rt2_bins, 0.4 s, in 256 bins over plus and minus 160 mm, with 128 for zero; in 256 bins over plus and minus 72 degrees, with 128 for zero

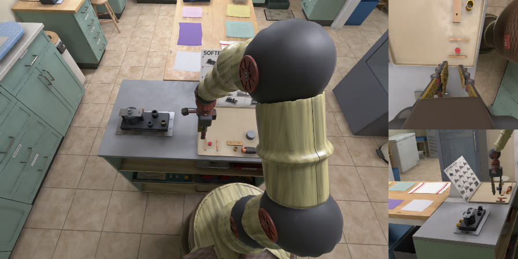R 448 -14 95, 0 1 -100, -96 29 0, 29. Camera 40 169 862, 49 -17 -86, -32 -95 0

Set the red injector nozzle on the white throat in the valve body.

0 109 107 100 128 128 109 200
